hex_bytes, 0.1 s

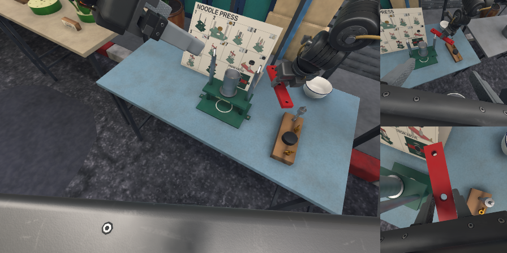R 328 466 467, -2 92 39, 100 0 4, 36. L -20 158 285, 69 64 34, 45 -2 -89, 110. Base. Camera 670, 0 85 52, 100 0 0

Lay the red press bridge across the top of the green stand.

8C67CE76985D7FA72FFFF800800800800800800000800800800
